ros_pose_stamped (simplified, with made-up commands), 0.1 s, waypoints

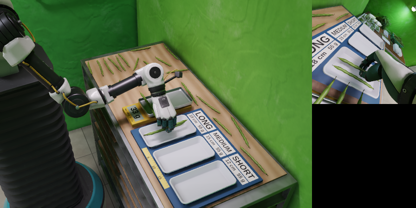R 462 -459 58, 1 0 -100, -9 -100 0, 7, tips 15 35 125, 24 56 126, 7 57 126, -10 41 63, -21 40 57. Base. Camera -47 -1241 966, 38 66 -65, 86 -50 0
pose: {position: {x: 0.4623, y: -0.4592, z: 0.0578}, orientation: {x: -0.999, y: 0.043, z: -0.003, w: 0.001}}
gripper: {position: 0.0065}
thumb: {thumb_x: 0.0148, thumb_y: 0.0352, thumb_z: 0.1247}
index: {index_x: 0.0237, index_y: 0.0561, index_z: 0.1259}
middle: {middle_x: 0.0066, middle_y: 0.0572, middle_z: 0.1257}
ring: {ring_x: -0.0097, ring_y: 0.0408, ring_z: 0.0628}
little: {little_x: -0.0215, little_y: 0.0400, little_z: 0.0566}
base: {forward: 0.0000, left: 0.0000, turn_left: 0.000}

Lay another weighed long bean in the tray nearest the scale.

pose: {position: {x: 0.4619, y: -0.4584, z: 0.0460}, orientation: {x: -0.998, y: 0.068, z: -0.001, w: -0.002}}
gripper: {position: 0.0000}
thumb: {thumb_x: 0.0153, thumb_y: 0.0396, thumb_z: 0.1238}
index: {index_x: 0.0231, index_y: 0.0532, index_z: 0.1249}
middle: {middle_x: 0.0065, middle_y: 0.0558, middle_z: 0.1250}
ring: {ring_x: -0.0098, ring_y: 0.0399, ring_z: 0.0640}
little: {little_x: -0.0212, little_y: 0.0395, little_z: 0.0570}
base: {forward: -0.0001, left: 0.0001, turn_left: 0.000}
